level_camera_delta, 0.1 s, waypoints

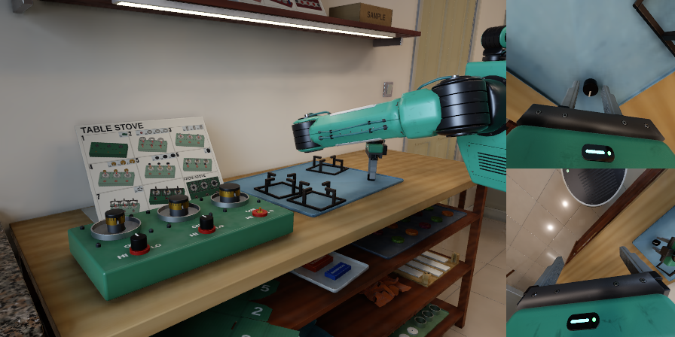R 777 86 1220, 0 100 0, -100 0 -8, 110. L 448 355 1326, 0 100 0, 18 0 98, 43. Base. Camera 381, 0 24 97, 100 0 0

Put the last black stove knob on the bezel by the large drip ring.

R500500500 L500504500 B500500500
